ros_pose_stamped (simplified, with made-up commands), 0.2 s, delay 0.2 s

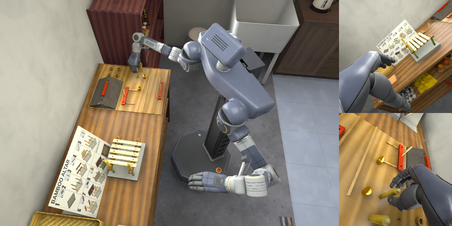R 320 -592 89, 0 0 -100, 70 71 0, 17, tips 15 31 125, 24 63 125, 6 63 125, -10 40 66, -21 39 60. L 313 408 395, 19 -15 -97, -77 60 -24, 96, tips 15 12 123, 21 -106 124, 4 -106 125, -13 -107 122, -28 -104 102. Base. Camera 550 594 1374, -20 -49 -85, -92 38 0
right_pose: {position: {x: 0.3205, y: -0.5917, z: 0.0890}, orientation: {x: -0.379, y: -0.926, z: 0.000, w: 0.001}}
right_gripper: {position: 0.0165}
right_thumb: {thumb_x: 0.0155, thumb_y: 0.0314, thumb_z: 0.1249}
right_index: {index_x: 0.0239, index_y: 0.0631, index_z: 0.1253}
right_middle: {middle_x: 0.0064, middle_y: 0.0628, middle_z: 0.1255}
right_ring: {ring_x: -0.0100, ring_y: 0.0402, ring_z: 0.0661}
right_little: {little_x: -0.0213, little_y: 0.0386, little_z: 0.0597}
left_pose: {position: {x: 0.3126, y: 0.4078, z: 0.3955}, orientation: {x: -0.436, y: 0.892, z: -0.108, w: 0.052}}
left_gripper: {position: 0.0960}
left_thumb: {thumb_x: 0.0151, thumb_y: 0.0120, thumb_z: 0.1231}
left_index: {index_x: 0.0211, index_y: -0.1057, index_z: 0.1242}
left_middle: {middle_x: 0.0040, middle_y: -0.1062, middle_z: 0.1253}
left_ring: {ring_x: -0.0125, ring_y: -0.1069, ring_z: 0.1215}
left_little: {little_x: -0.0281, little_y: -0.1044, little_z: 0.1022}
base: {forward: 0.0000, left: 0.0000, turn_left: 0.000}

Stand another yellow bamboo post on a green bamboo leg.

right_pose: {position: {x: 0.3208, y: -0.5922, z: 0.0879}, orientation: {x: -0.379, y: -0.926, z: 0.001, w: 0.001}}
right_gripper: {position: 0.0000}
right_thumb: {thumb_x: 0.0156, thumb_y: 0.0425, thumb_z: 0.1224}
right_index: {index_x: 0.0229, index_y: 0.0576, index_z: 0.1243}
right_middle: {middle_x: 0.0063, middle_y: 0.0568, middle_z: 0.1241}
right_ring: {ring_x: -0.0100, ring_y: 0.0402, ring_z: 0.0641}
right_little: {little_x: -0.0208, little_y: 0.0391, little_z: 0.0577}
